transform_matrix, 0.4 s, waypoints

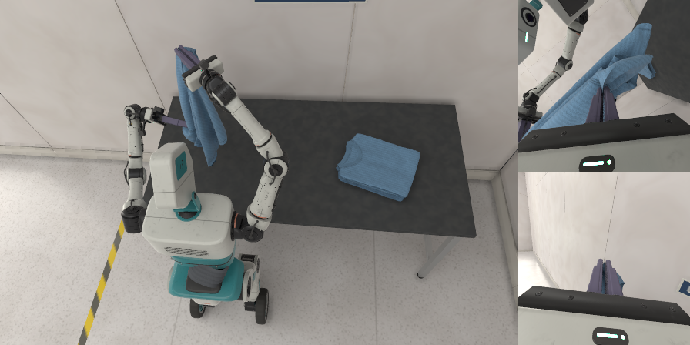R 463 3 1640, 71 70 0, 70 -71 0, 7. L 465 88 1225, -20 -98 -5, 46 -5 -89, 4. Base. Camera -527 -461 2553, 50 14 -86, 11 -99 -9
right matrix: -0.002 0.703 0.711 0.463 0.002 -0.711 0.703 0.003 1.000 0.003 -0.001 1.640; gripper: 0.007
left matrix: -0.866 0.457 -0.202 0.465 0.204 -0.046 -0.978 0.088 -0.456 -0.888 -0.054 1.225; gripper: 0.004
base: 0.000 0.000 0.000

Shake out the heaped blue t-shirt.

right matrix: -0.003 0.703 0.711 0.463 0.001 -0.711 0.703 -0.002 1.000 0.003 0.001 1.640; gripper: 0.008
left matrix: -0.882 0.431 -0.191 0.466 0.193 -0.039 -0.980 0.090 -0.430 -0.901 -0.049 1.230; gripper: 0.005
